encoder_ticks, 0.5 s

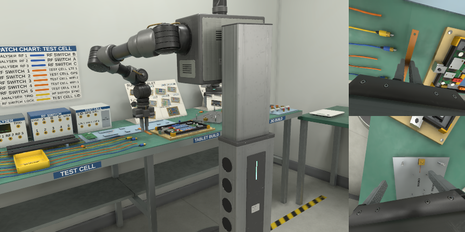R joints 88 43 -110 109 -70 -8 -155, 467 -299 117, 0 0 -100, 76 65 0, 110. L joints 81 33 -115 114 -65 -19 -10, 412 228 55, 0 0 -100, 2 -100 0, 13. Torso joints 819. Base. Camera -914 798 434, 85 -49 -21, -50 -86 -4
3047,2533,800,3289,1248,1951,281,110,2966,2419,745,3342,1303,1836,1932,13,819,0,0,2048

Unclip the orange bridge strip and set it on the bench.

3047,2533,800,3288,1248,1951,281,110,2905,2416,737,3276,1349,1804,1893,0,819,0,0,2048
